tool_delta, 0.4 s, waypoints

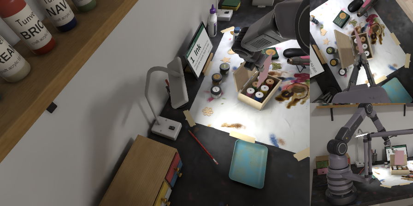R 236 541 482, 39 87 30, 70 -7 -71, 0. Camera 736, -19 79 58, 97 23 0

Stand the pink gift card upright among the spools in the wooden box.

R497495512501500500501
